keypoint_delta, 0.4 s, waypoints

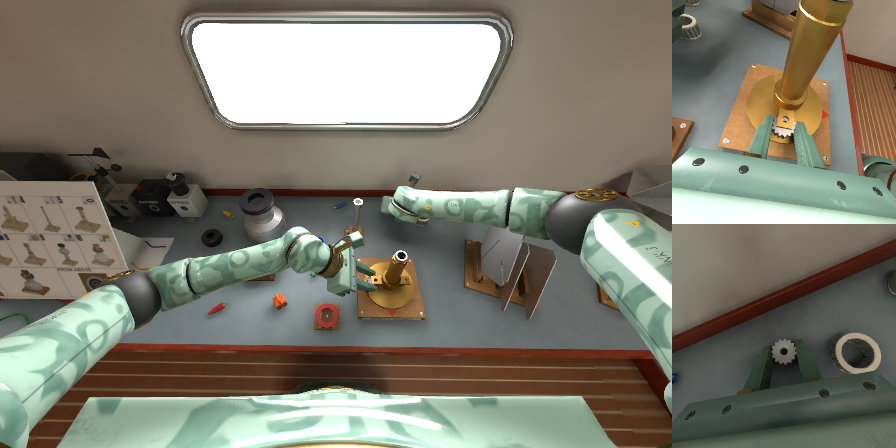R 200 553 493, 14 78 61, 98 0 -21, 31. L 85 522 232, 75 66 -2, -2 0 -100, 30. Base. Head 0 52. Camera 571, 0 79 62, 100 0 0

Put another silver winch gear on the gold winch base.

R500499500530501494471501507 L506502499500501510499501490 B500500500 E501500
